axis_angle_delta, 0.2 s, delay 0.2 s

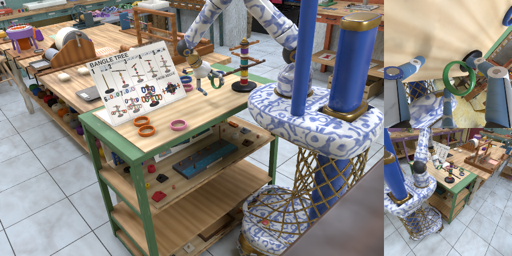R 414 133 950, -5 -56 -83, -7 -82 56, 87, tips 0 -58 147, 43 23 147, -43 23 146. Base. Camera -625 1105 1560, 67 -53 -51, -65 -75 -7

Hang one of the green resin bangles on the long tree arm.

position: 0.1 -4.6 0.2; rotation: -0.45 -0.05 0.89 2.3; gripper: 7.2; index: -0.8 -0.2 0.0; middle: 0.8 -0.2 -0.1
base: 0.0 0.0 0.0
